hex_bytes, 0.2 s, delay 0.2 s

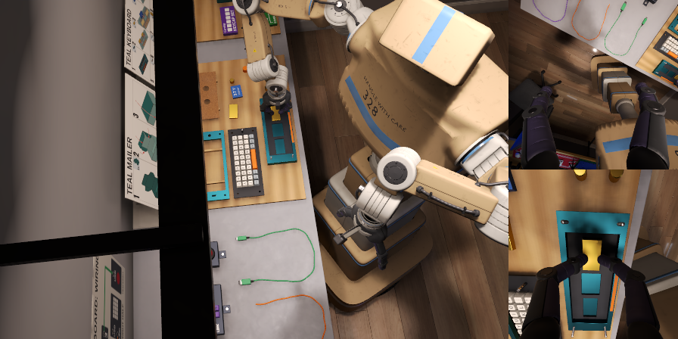R 22 1597 958, 0 100 10, 100 -1 10, 14, tips 0 -16 145, 0 14 145. L 201 1160 362, 0 100 0, -56 0 83, 126, tips 0 75 146, 0 -74 147. Base. Camera 1633, -3 91 42, 100 3 0

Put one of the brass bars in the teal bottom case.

800800800800800800CF480074C83A8008F9853800800800800800800000800800800800800800800800800
